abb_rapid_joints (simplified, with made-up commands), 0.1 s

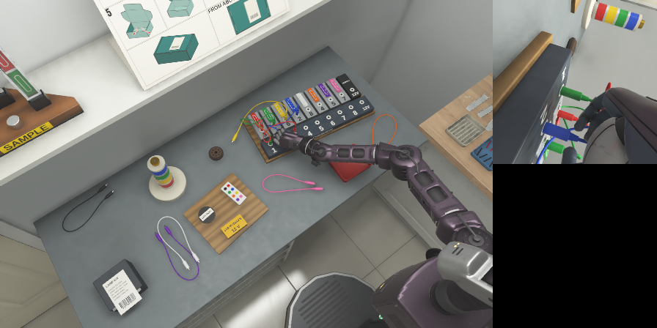R joints 69 27 -101 61 -34 -21 55, 720 -128 78, 84 -32 -43, 40 91 11, 12, tips 14 22 90, 14 57 92, 5 36 62, -8 34 55, -18 33 49. Torso joints 790. Base. Camera 229 361 1261, 35 -23 -91, -58 -82 -2
MoveAbsJ [68.6,27.2,-100.8,60.8,-34.2,-21.0,54.8], v10, fine, tool0;
g_MoveTo 11.8;
Set_thumb [13.8,22.0,90.0];
Set_index [14.2,56.6,91.8];
Set_middle [5.0,36.4,62.0];
Set_ring [-8.0,33.7,55.3];
Set_little [-18.0,32.9,49.3];
Set_torso [789.6];
Set_base [0.0,0.0,0.0];

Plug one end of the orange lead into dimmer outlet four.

MoveAbsJ [72.2,29.7,-104.5,68.0,-27.2,-24.9,50.8], v300, fine, tool0;
Set_thumb [13.7,21.1,90.2];
Set_index [14.2,56.0,91.5];
Set_middle [5.0,36.5,62.3];
Set_ring [-8.1,34.0,55.4];
Set_little [-17.4,32.8,49.3];
Set_base [0.1,-0.1,0.0];
